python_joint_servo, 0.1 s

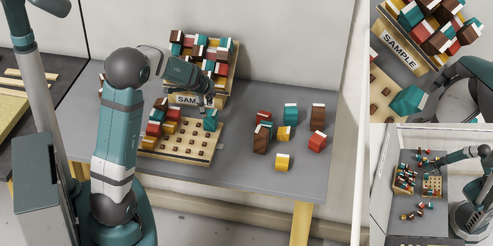R joints -48 16 117 8 -12, 413 398 129, 12 -6 -99, 54 84 2, 33, tips 15 14 124, 15 80 125, 6 44 74. Torso joints 590. Base. Camera 52 -913 1270, 16 73 -66, 97 -25 -4
arm.servo_j([-0.830, 0.280, 2.040, 0.148, -0.216])
arm.gripper.move(0.033)
arm.move_thumb(0.015, 0.014, 0.124)
arm.move_index(0.015, 0.080, 0.125)
arm.move_middle(0.006, 0.044, 0.074)
torso.move(0.590)
base.move(0.000, 0.000, 0.000)

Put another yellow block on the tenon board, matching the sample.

arm.servo_j([-0.700, 0.279, 2.066, 0.104, -0.317])
arm.move_middle(0.006, 0.044, 0.073)
